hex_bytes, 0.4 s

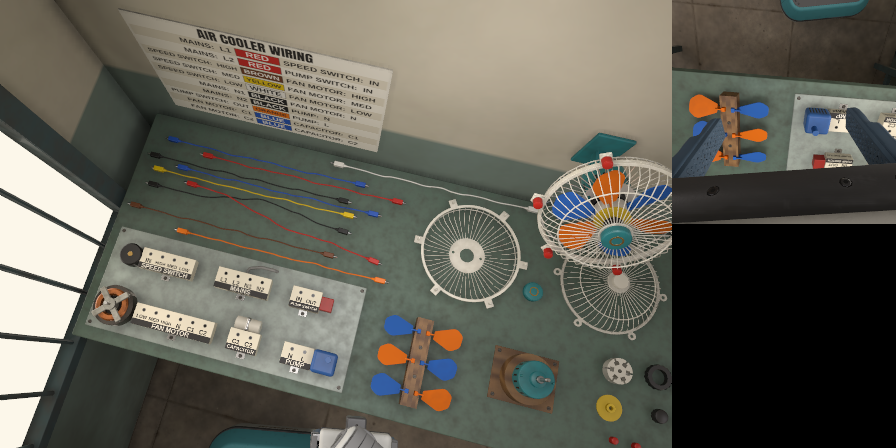R 30 981 -120, 0 100 0, -100 0 8, 110. Base. Camera 1255, 0 96 27, 100 0 0

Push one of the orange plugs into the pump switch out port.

7F880080380080080000096D800800
